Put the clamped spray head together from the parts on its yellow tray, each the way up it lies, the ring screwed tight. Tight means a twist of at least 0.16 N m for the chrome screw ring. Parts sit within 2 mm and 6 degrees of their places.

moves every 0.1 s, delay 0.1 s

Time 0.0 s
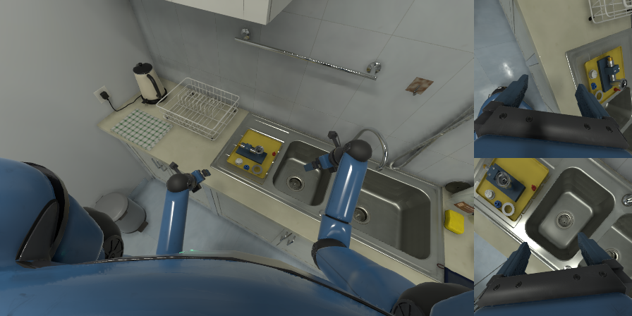C558 R587675351487593534595502532094e568649261 L459697344509586550582465545094e451652235

hold
B503502501
B509508505
B517516510
B524523514
B528526516
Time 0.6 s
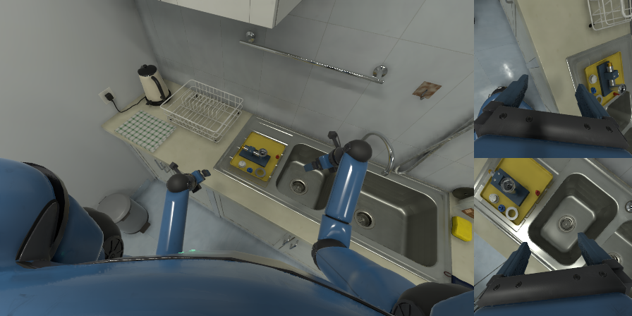C557 R587675351486593534595502532094e567649263 L458696345509586550582465545094e450652237

B529527517
B528526516
B523522513
B516515509
B508507505
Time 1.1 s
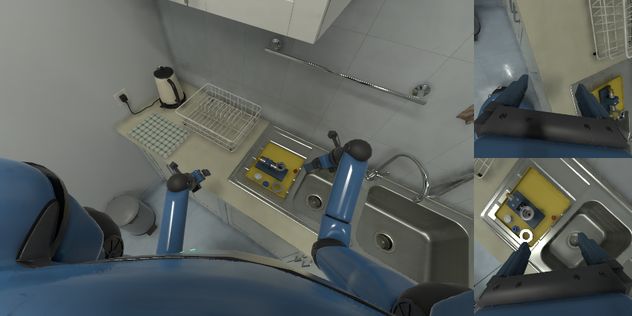C558 R588675350487593533595502532094e570649258 L459697343510586550582465545094e453652232

hold
hold
hold
hold
hold
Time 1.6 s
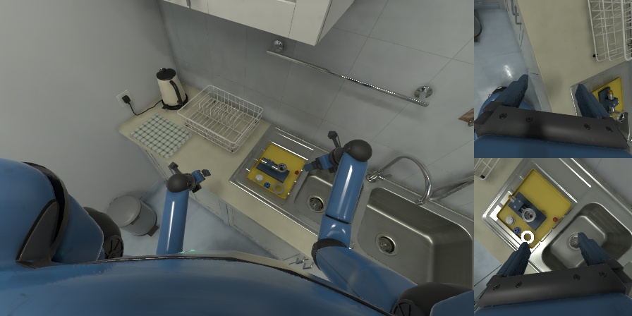C558 R587675351487593534595502532094e568649262 L458697344509586550582465545094e451652236

hold
hold
hold
hold
R500502501501495498460
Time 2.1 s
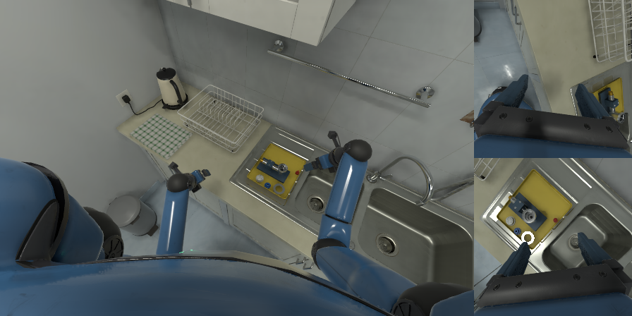C558 R587675351487593534595502532094e568649261 L459697344509586550582465545094e451652235

R499504505502489495460
R497508509504481490460
R496511511506473487460
R496512511506469485460
R497513511506469484461
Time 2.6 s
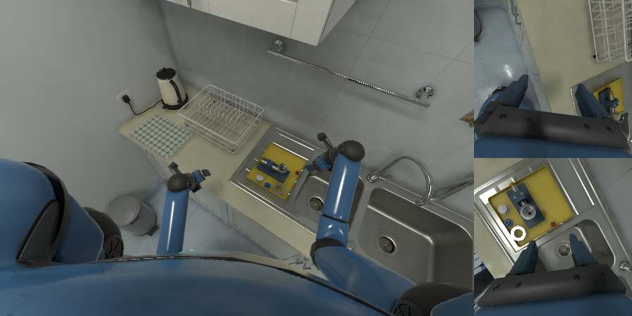C558 R586679355490593537577484562056e568649261 L459697344509586550582465545094e452652235

R498513510506469484500
R498513509505468483500
R497514510505468483500
R497514510505469483500
R498514509504469482500
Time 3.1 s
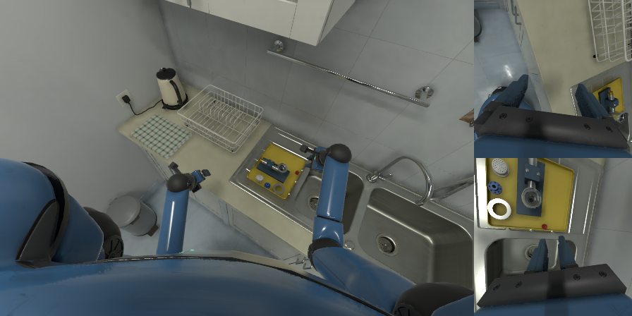C558 R585688361496591542512458590024e565649261 L459697344509586550582465545094e451652235

R498514508503469481500
R498513507503470481500
R498514507503470481500
R499514507502470481500
R499514506502470481500
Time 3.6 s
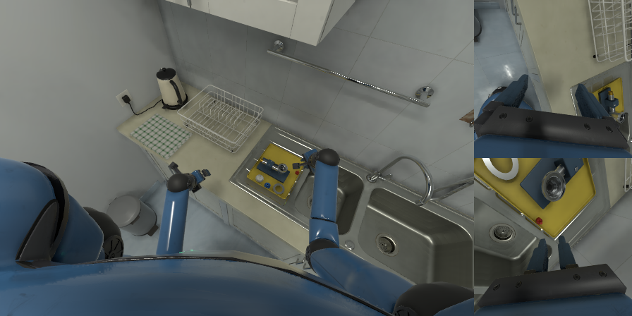C558 R584695365502589546452460578024e564650260 L459697344509586550582465545094e451652235

R499514506502470480500
R499515505501470479500
R499514505500471479500
R499513504500473481500
R499510503500479485500
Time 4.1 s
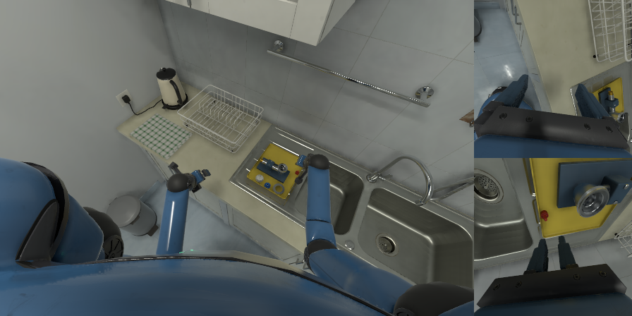C558 R583704369509585551405491531024e563650260 L459697344509586550582465545094e451652235

R500507502500486490500
R500503501500493495500
hold
hold
R500504500
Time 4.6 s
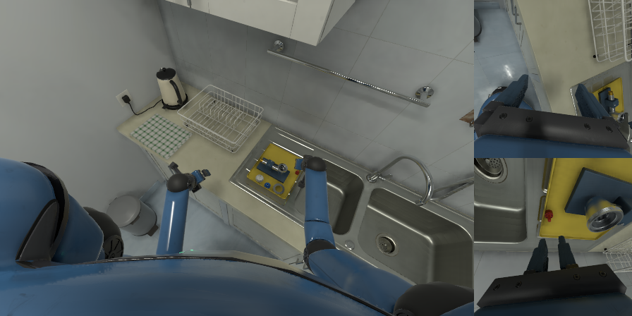C558 R583706369510584553402500518024e563650260 L459697344509586550582465545094e451652235

R501508500
R502514501
R502520502
R501521502
R501518501
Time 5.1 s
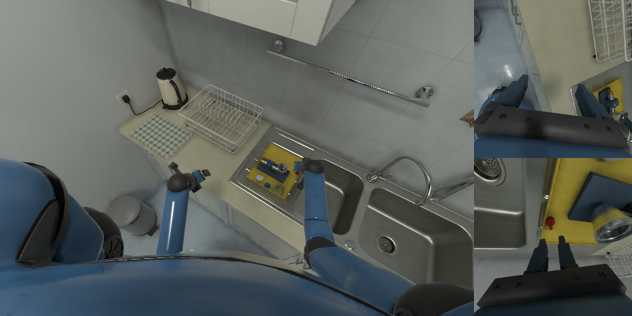C558 R584713370510584553402500519024e563649261 L459697344509586550582465545094e451652235

R500513500
R500509500501501500476
R500505500
R500502499500500500500
hold
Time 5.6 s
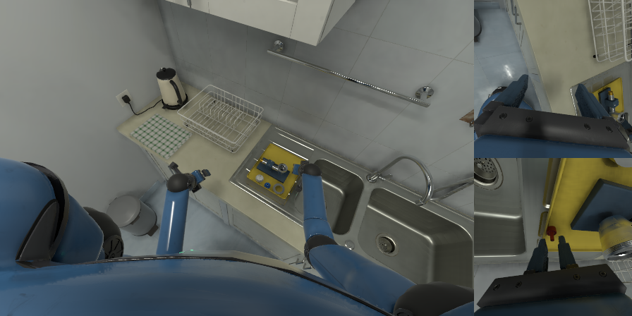C558 R584719370511584553402500519012e563649263 L459697344509586550582465545094e451652235

R500500500
hold
hold
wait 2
R500496500
R499490500
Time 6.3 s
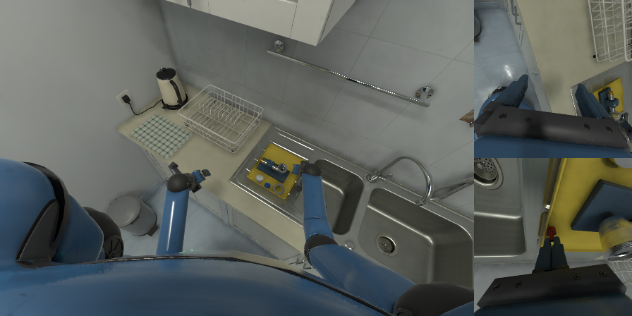C558 R584719370510584553402500519006e563649263 L459697344509586550582465545094e451652235

R497482500500499500500
R494474499500497500500
R488466498500496500500
R481462498500494501500
R471468498500493500500
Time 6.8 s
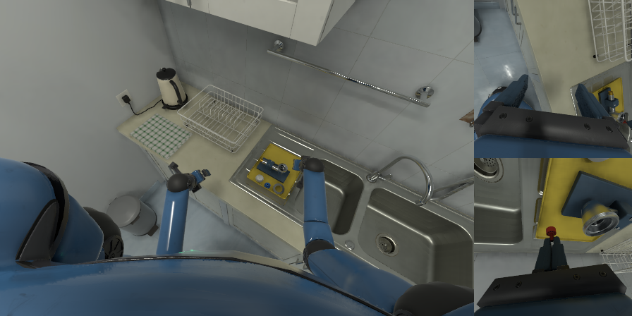C558 R579703369507584554401500513006e562650259 L459697344509586550582465545094e451652235

R463478498499493500500
R464489498500494500500
R470497499500495500500
R479501499
R488501499500498501500
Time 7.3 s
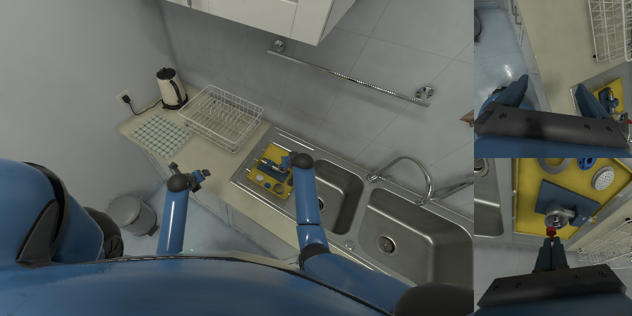C558 R562697368502584554400500504006e558651257 L459697344509586550582465545094e452652235

R495501499
hold
hold
R499502500
R499505500
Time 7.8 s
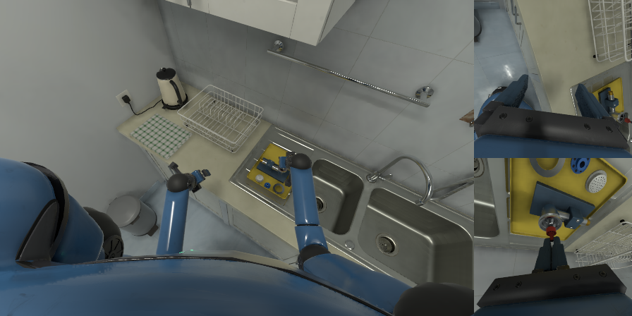C558 R560698368501584554400499502006e558651257 L459697344509586550582465545094e451652235

R499508500
R499511500
R500510500
R500509499
R500509499
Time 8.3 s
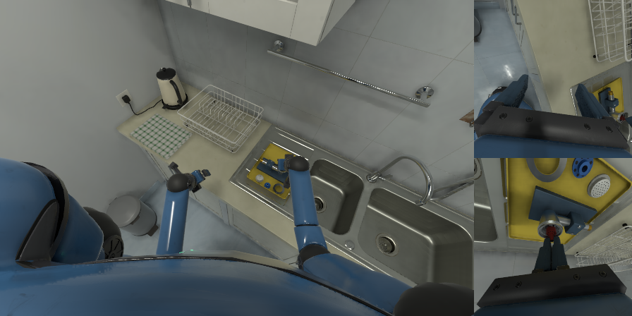C558 R560703368501584554400499502006e558651257 L459697344509586550582465545094e451652235

R500509500
R500508500
R499506500500500500514
R499503500500500500507
hold
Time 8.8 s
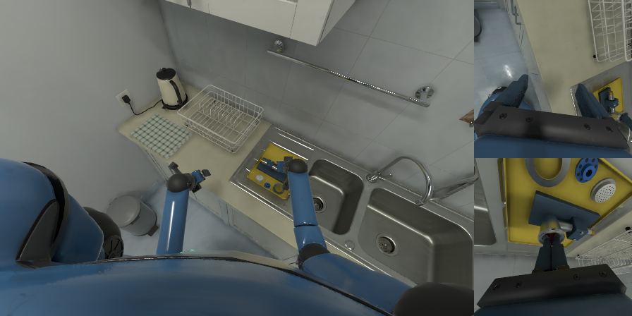C558 R560707368501584554400500502006e558651257 L459697344509586550582465545094e451652235

R499501499
hold
R499500500
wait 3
R499496500
R499492500500500500520
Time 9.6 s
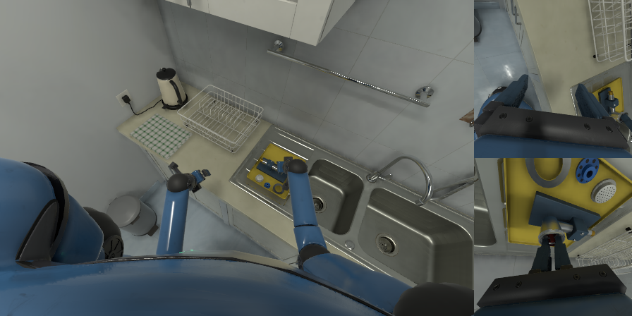C558 R560707368501584554400500502013e558651257 L459697344509586550582465545094e451652235

R497483498500498500500
R494480494499497500500
R484489486499495500500
R473502477498494500500
R470512474498494500500
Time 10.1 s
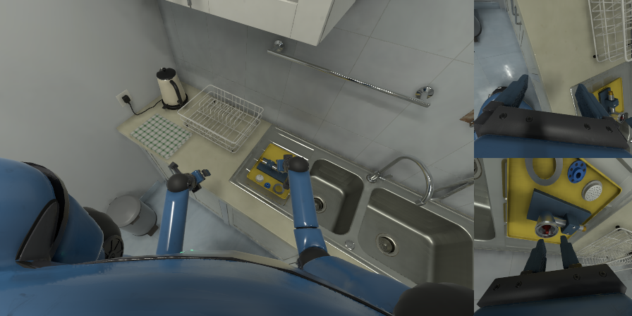C558 R554701364498585553400500496033e557652251 L459697344509586550582465545094e451652235

R472517476499495500500
R478519481499495500500
R484518486499496500500
R490514491499497500500
R495509495
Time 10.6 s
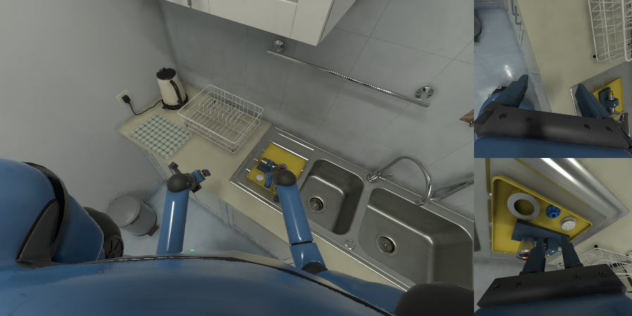C558 R543709354494586551401500488033e556653245 L459697344509586550582465545094e451652235

R498504498
hold
hold
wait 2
R500499501
hold
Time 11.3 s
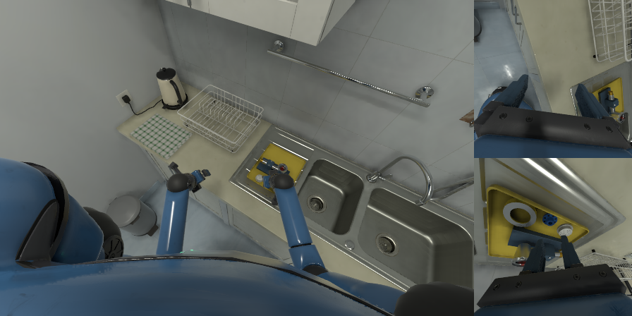C558 R541711352493586550401500487033e556653244 L459697344509586550582465545094e451652235

hold
hold
R500502500
R500506500
R500511500
R500515500
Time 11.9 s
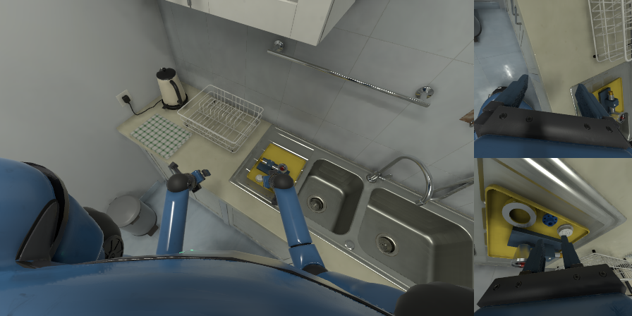C558 R541712352493586550401500487033e556653244 L459697344509586550582465545094e451652235

R500516500
R500515499
R500511499
R500507499500499500480
R500504500
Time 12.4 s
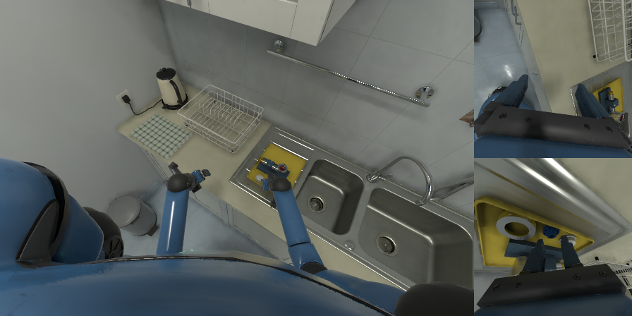C558 R541720352493586550401500487033e556653245 L459697344509586550582465545094e451652235

hold
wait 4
R500500500500500500496
hold
hold
R500495500
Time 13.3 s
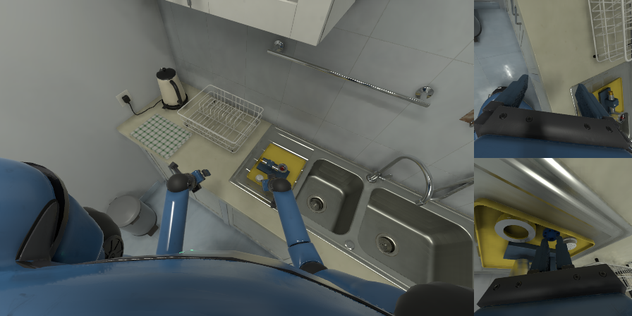C558 R541722352493586550401500486016e556653246 L459697344509586550582465545094e451652235

R500489500
R502481501500502500500
R505473504500503500500
R510465509500504500500
R516461514500505500500
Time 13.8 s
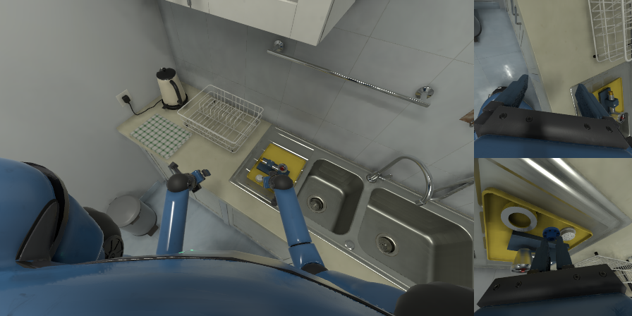C558 R542713353494586550401500488016e556653245 L459697344509586550582465545094e451652235

R523467521500506500500
R529477526500507500500
R528489525500506500500
R524498521500504500500
R517500515
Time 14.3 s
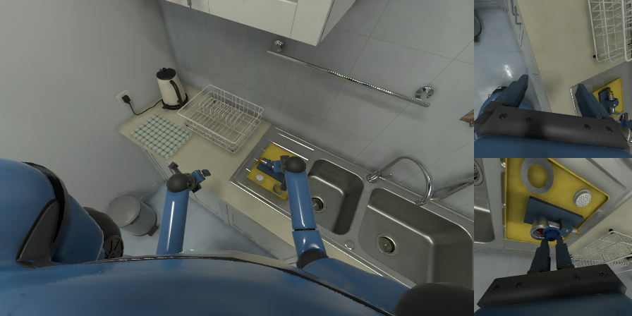C558 R555699364499586550400499499016e557651255 L459697344509586550582465545094e451652235

R510500508500502499500
R504500503
R500500500500500500500
hold
hold
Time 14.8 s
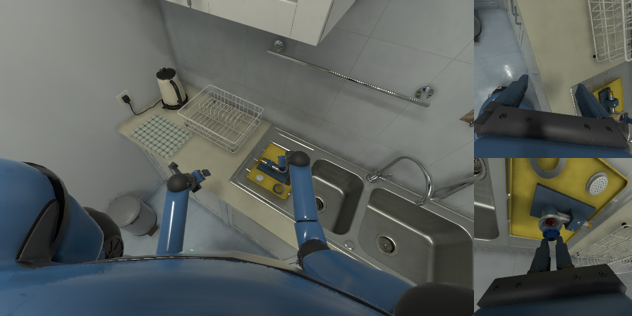C558 R560699369501586550400500502016e558650259 L459697344509586550582465545094e451652235

hold
hold
R500502500
R500505500
R500507500
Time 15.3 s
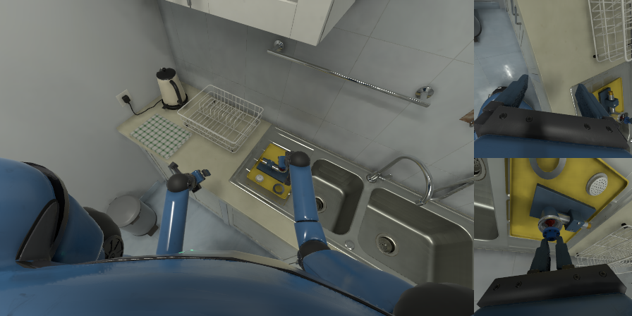C558 R560700369501586550400500502016e558650259 L459697344509586550582465545094e451652235

R500509500
R500510500
R500509500
R500507500
R500506500500500500515
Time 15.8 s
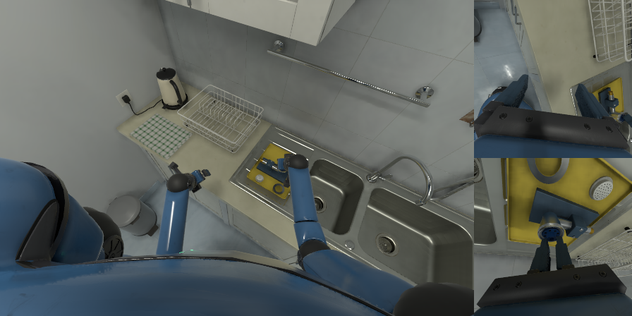C558 R560705369501586550400500502016e558650259 L459697344509586550582465545094e451652235

R500503500500500500505
R500501499
hold
R500501500
R500500500
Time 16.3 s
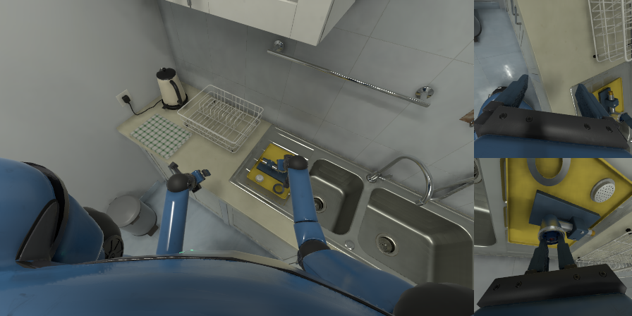C558 R560706369501586550400500502021e558650260 L459697344509586550582465545094e451652235

hold
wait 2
R500496500
R499490500500500500530
R495483499
R488481497501499500500
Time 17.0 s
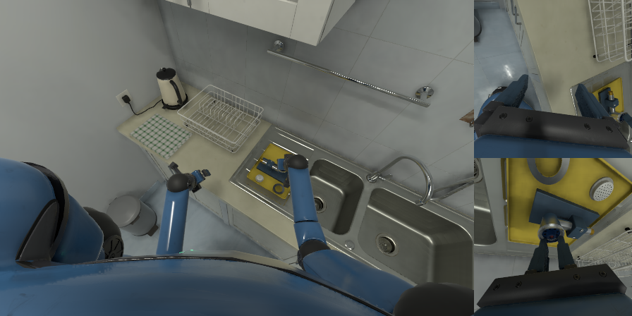C558 R560704369501586550400500502021e558650259 L459697344509586550582465545094e451652235

R474492493
R462506491501498500500
R458515490
R460519490501499500500
R467520492501499500500
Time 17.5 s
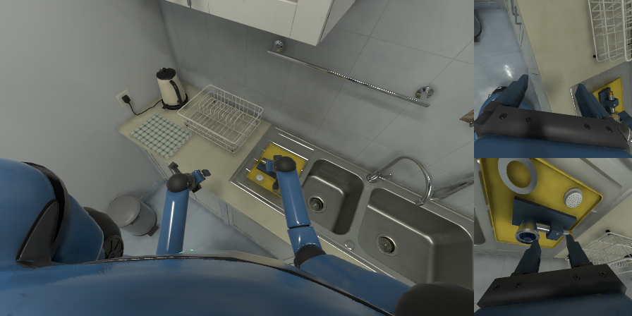C558 R545703365500586551400500499051e555651256 L459697344509586550582465545094e451652235

R476519494
R485514496501499501500
R492509498
R497505499500499500500
hold
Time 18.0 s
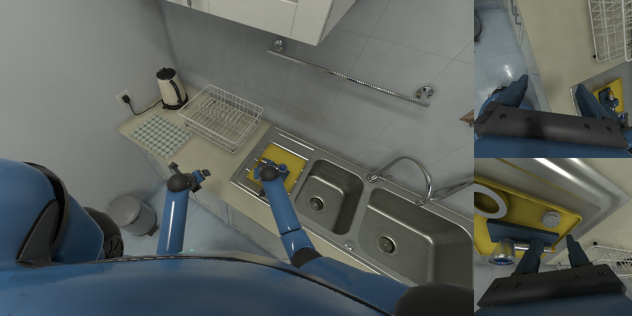C558 R533712362499585553400500498051e552651254 L459697344509586550582465545094e451652235

hold
R500502500
R500506500
R499511500
R499514500
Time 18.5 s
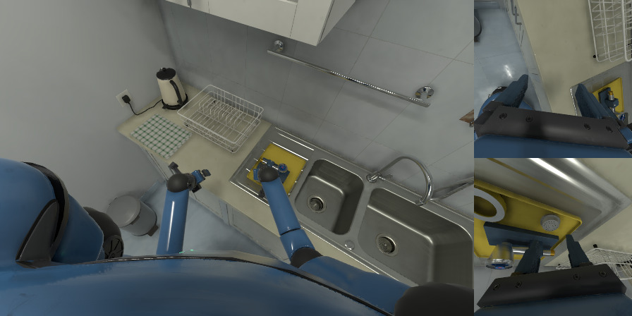C558 R532715362499585553400500497051e552651255 L459697344509586550582465545094e451652235

R500515499
R500514499
R500511499
R500507500500500500480
R500504500
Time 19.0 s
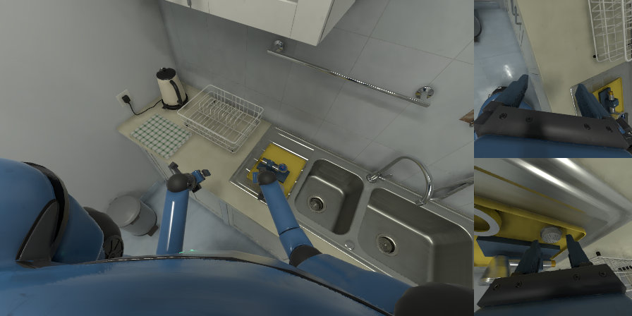C558 R532722362499585553400500498051e552651256 L459697344509586550582465545094e451652235

R500502500
hold
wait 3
R500499500500500500496
hold
hold
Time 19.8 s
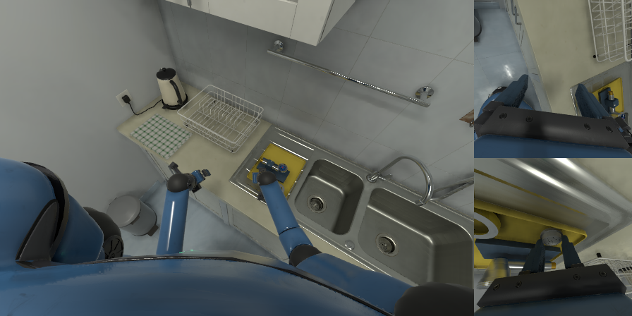C558 R532723362499585553400500498034e552651257 L459697344509586550582465545094e451652235

R500497500
R500492500
R502484500
R505477500
R510470502500501500500
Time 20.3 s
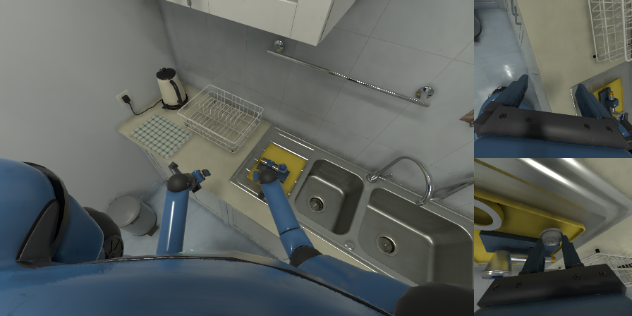C558 R533717362499585553400500497034e552651255 L459697344509586550582465545094e451652235

R515465504
R523465506500502500500
R530469507
R535480508500501500500
R537491509500502500500
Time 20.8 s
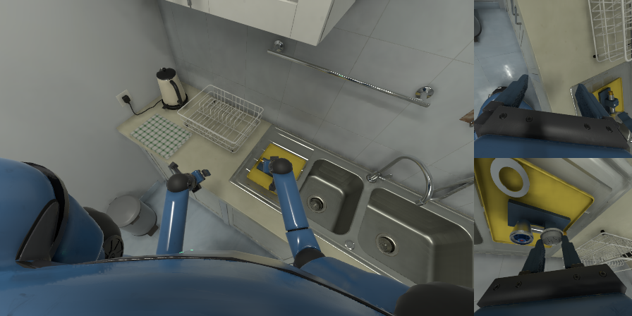C558 R547699365500585553400500500034e556651255 L459697344509586550582465545094e451652235

R533497508
R526500506
R518502504
R511501502
hold
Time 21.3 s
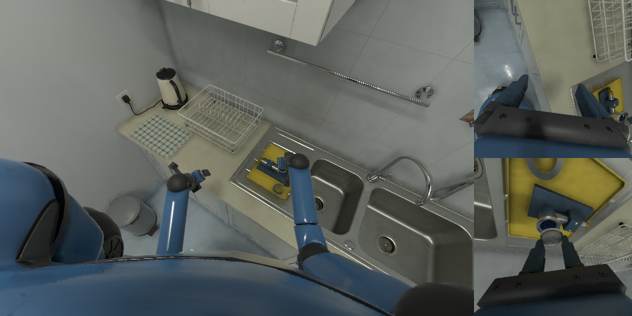C558 R559699368500585553400500501034e558651257 L459697344509586550582465545094e451652235

hold
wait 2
R500501500
R500503500
R500506500
R500508500
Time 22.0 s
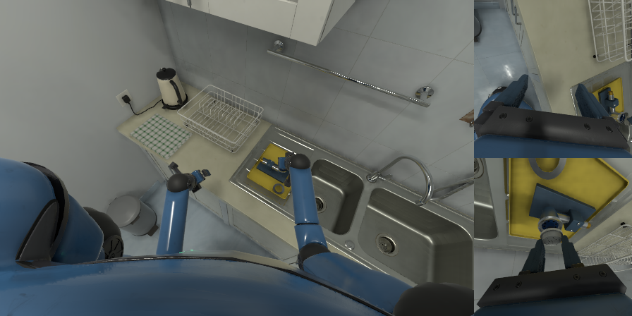C558 R560700369500585553400500501034e558651257 L459697344509586550582465545094e451652235

R500508500
R500507500
R500506500
R500504500500501500514
R500502500500501500511
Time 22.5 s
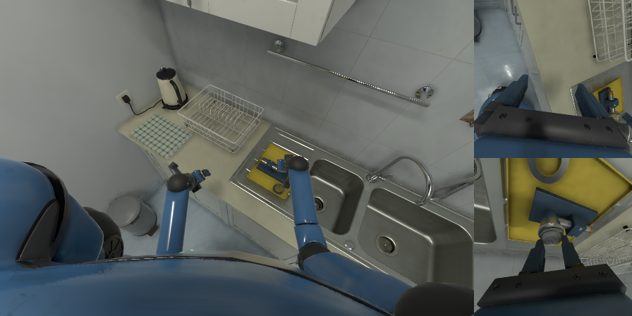C558 R560704369501585553400500502034e558651258 L459697344509586550582465545094e451652235

R500501500
hold
hold
hold
hold
